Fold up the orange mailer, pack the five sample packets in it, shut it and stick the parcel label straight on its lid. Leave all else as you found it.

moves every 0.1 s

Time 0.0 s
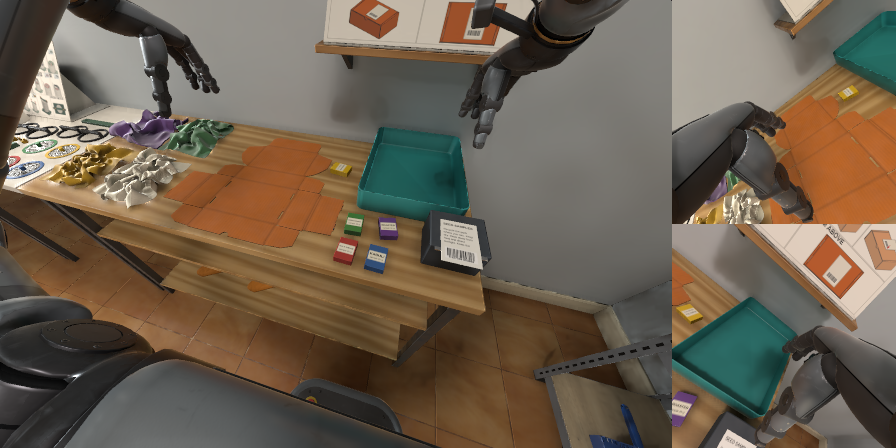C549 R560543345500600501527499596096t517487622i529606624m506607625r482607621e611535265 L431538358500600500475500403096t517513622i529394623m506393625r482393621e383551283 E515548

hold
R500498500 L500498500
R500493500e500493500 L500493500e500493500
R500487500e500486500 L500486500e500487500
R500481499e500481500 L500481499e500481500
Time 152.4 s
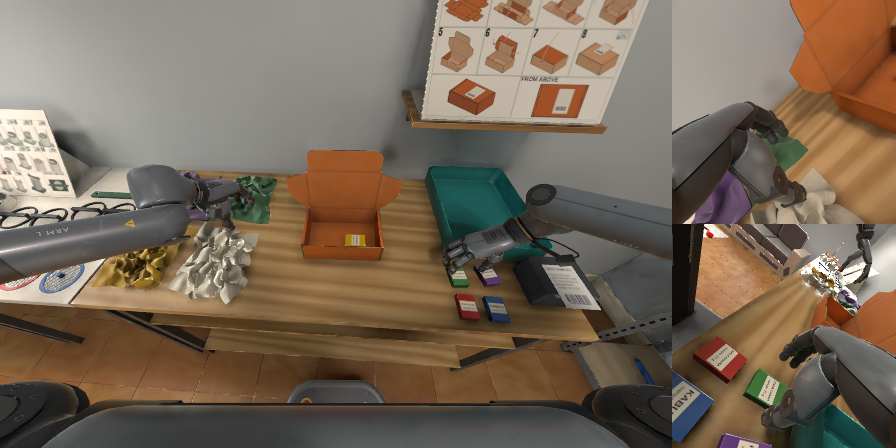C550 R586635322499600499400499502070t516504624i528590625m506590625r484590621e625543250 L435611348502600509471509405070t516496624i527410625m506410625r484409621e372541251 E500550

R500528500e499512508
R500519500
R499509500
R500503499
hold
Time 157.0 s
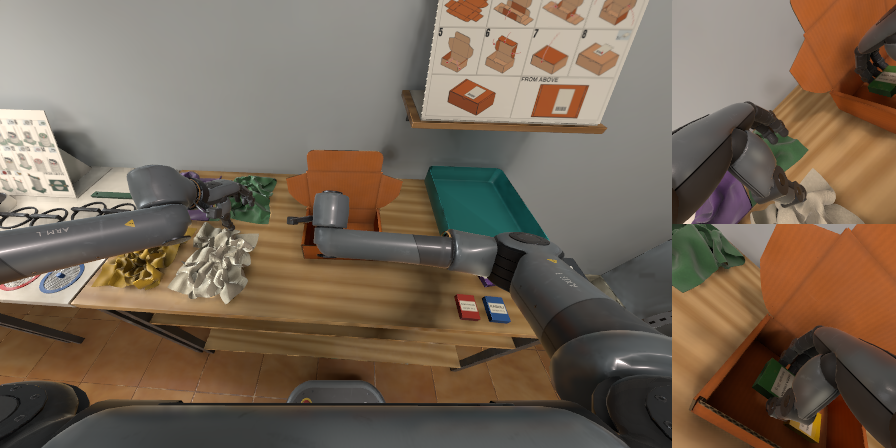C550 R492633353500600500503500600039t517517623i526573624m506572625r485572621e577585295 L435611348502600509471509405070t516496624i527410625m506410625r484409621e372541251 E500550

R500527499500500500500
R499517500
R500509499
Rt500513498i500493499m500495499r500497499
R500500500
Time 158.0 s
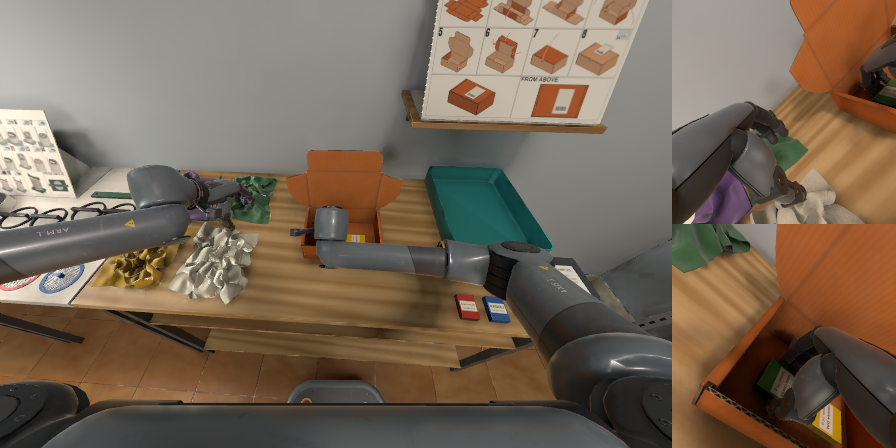C550 R492642353500600500503500600042t516515623i526574625m506573625r485572621e576588294 L435611348503600509471509405070t516496624i527410625m506410625r484409621e373541251 E500550

Rt500499500i500502500m500502500r500502500
Rt500498500i500503500m500503500r500503500
Rt500495500i501506500m500506500r499506500
Ri501507500m500508500r499509500
Rt500498500
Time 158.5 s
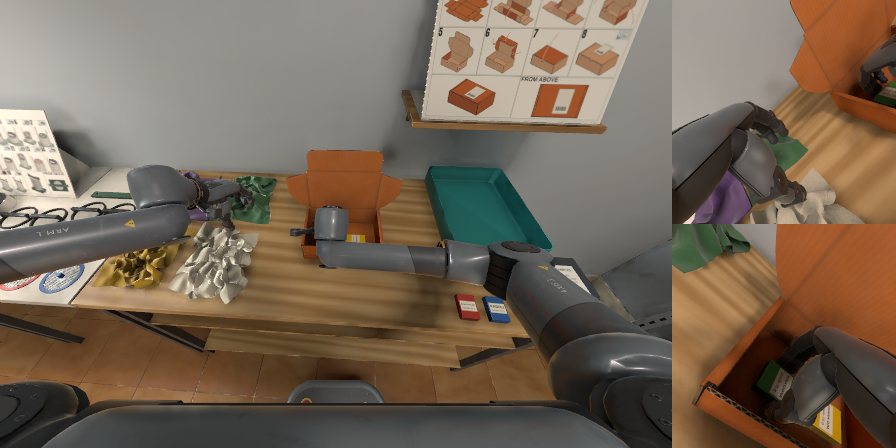C550 R492642353500600500503500600054t516510623i527581625m506581625r484580621e576588294 L435611348503600509471509405070t516496624i527410625m506410625r484409621e373541251 E500550

Ri500502500
Rt500501500r500501500
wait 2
R500482500t500496500i500505500m500504499r500505500
R500463500t500492500i501508500m500508499r499508500
R500456500m500507500e504484508
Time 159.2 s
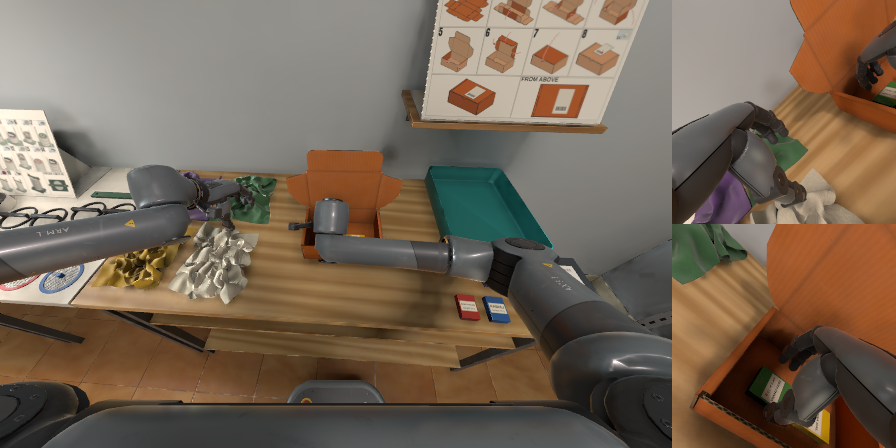C550 R492634353499600500503500600062t516508624i527586625m506586624r484587621e577585295 L435611348503600509471509405070t516496624i527410625m506410625r484409621e373541251 E500550

R502459499500499500500e505483508
R513465496500495500500
R527474492500489500500
R545486488499481500500
R557494485499476500500
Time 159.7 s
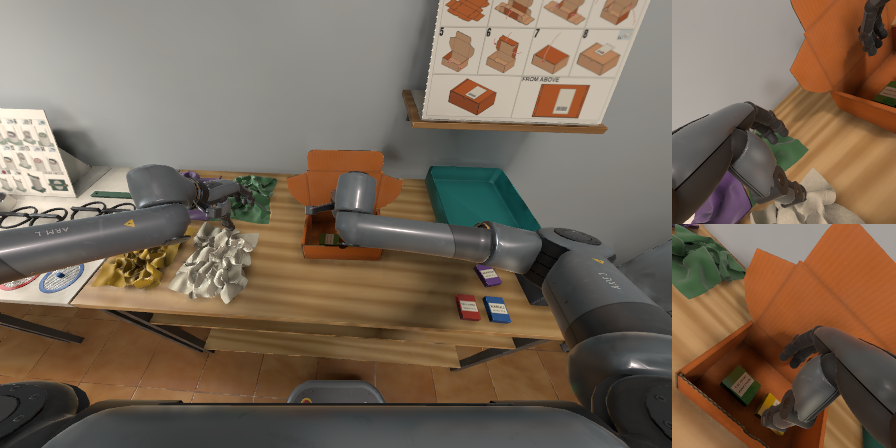C550 R501618351499600501491499600070t516503623i527590625m506590625r484590621e593577291 L435611348503600509471509405070t516496624i527410625m506410625r484409621e373541250 E500550

R562497482499474501500e565469452
R562497482499473501500e558457448
R562497482499473500500
R562498483499474500500
R559498484499475501500
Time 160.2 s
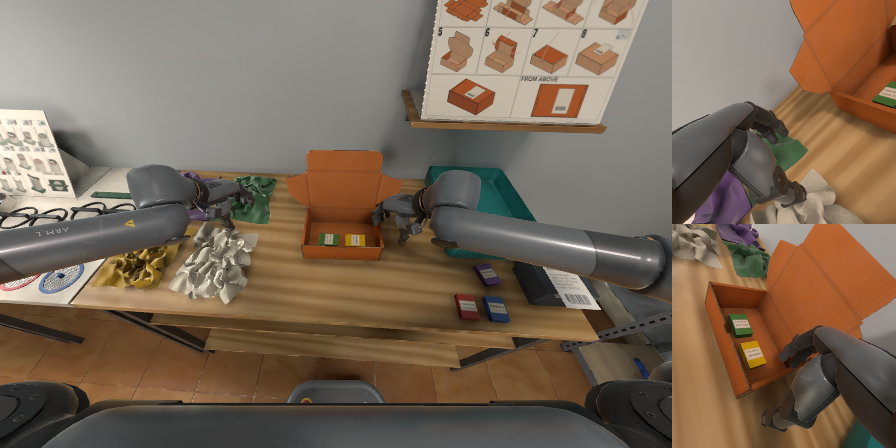C550 R538616340501600500440500580070t516503623i527590625m506590625r484590621e621554263 L435611348503600509471509405070t516496624i527410625m506410625r484409621e373541251 E500550

R556497485499477501500
R554497486499478501500
R553497487499478501500
R554497487500477501500
R557496485499475501500
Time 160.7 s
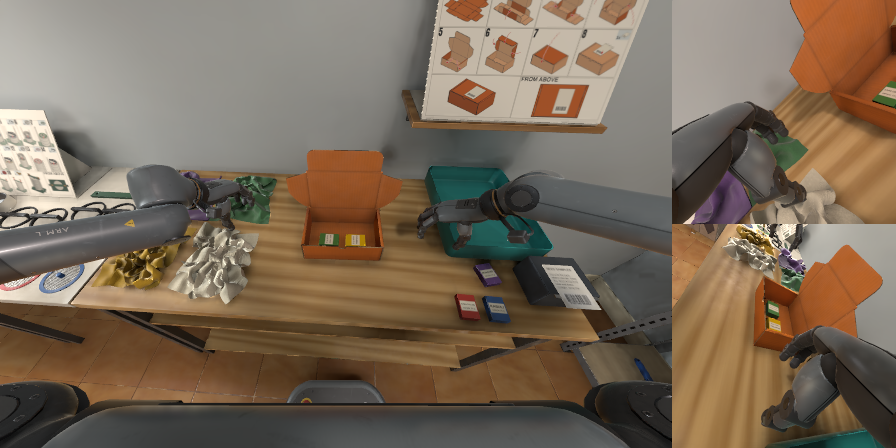C550 R568615332500600501412500547070t516503623i527590625m506590625r484590621e624535247 L435611348503600509471509405070t516496624i527410625m506410625r484409621e373541251 E500550

R560496484499474501500
R562496484499474501500
R562497484499474500500
R561499484499474500500
R551507486499478500500
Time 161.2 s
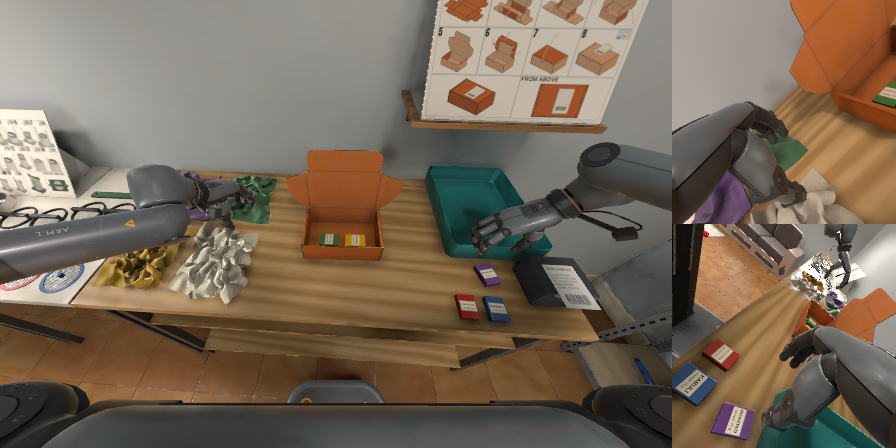C550 R601613323500600501400500499070t516503623i527590625m506590625r484590621e624534245 L435611348503600509471509405070t516496624i527410625m506410625r484409621e373541251 E500550

R527524492499488500500
R508532498
R500521500
hold
hold
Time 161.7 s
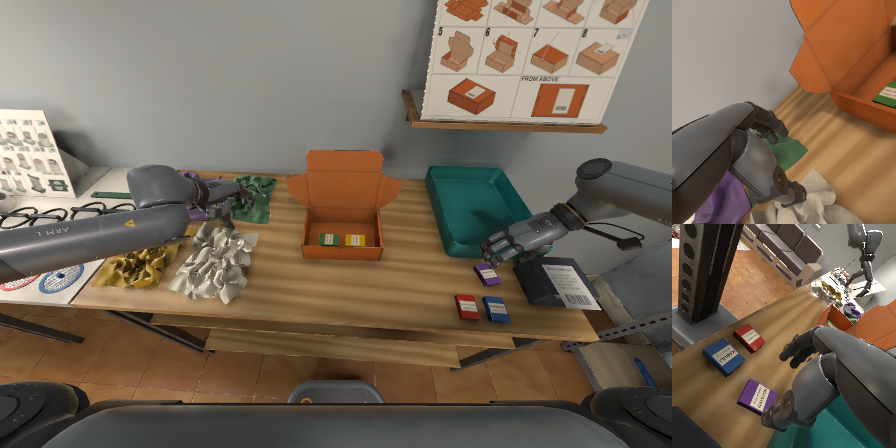C550 R608623321500600500401500489070t516503623i527590625m506590625r484590621e625540248 L435611347502600509471509405070t516496624i527410625m506410625r484409621e372541250 E500550

hold
R501500500
R501501500
R500515502500499500500
R499532504500498500500e499516512
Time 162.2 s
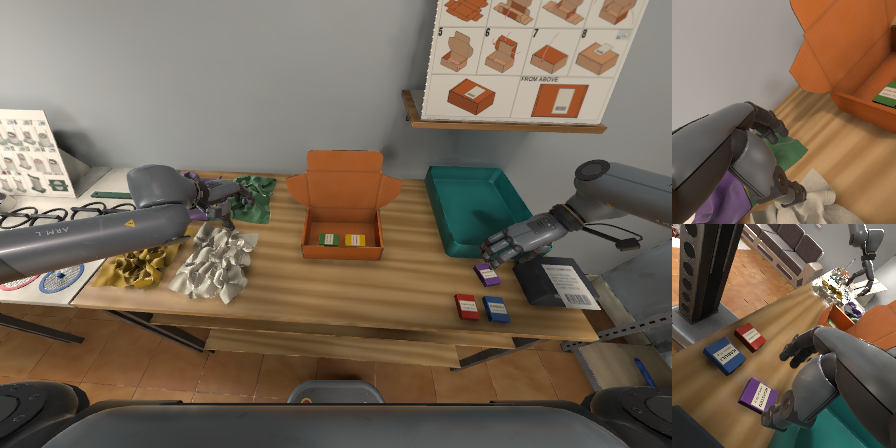C550 R608625322500600500401500488070t516503623i527590625m506590625r484590621e625542249 L435611348503600509471509405070t516496624i527410625m506410625r484409621e373541251 E500550

R499539503
R500536502
R500529500
R500521499
R500512499
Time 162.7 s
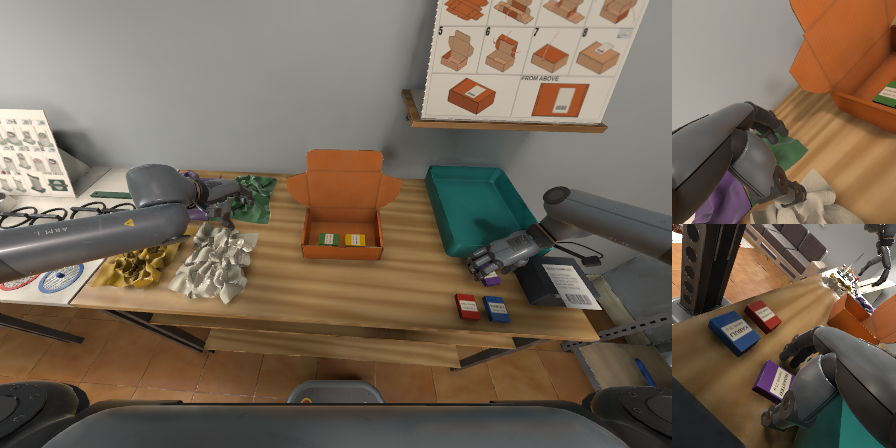C550 R608643322500600500401500487070t516503623i527590625m506590625r484590621e624551254 L435610348502600509471509405070t516496624i527410625m506410625r484409621e372541250 E500550

hold
hold
hold
Rt500505500i500496500m500496500r500496500
Rt500511500i499490500m500490500r501490500
Rt500513500i499488500m500488500r501488500
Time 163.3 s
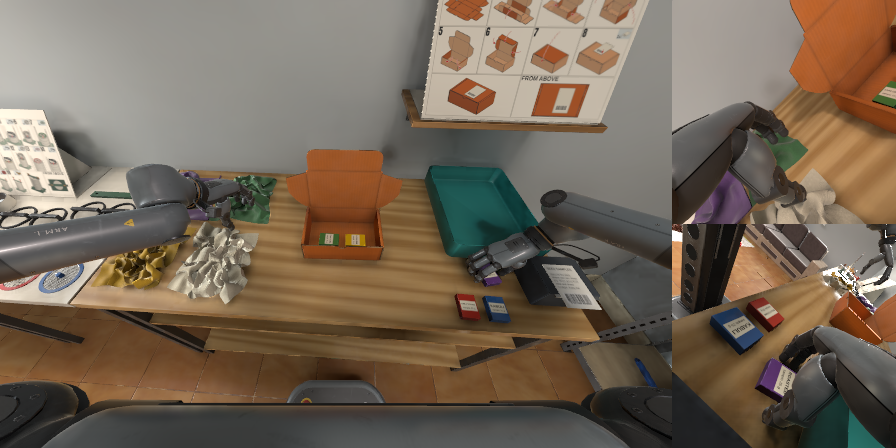C550 R608644322500600500401500487061t516508623i527585625m506586625r484586621e624551255 L435610348502600509471509405070t516496624i527410625m506410625r484409621e373541251 E500550

Rt500512500i499488500m500488500r501488500
Rt500510500i499488500m500487500r501488500
Rt500509500i499488500m500487500r501488500
Rt501500500i500500499m500500499r500499500
Rt501507499i500499499r500498499
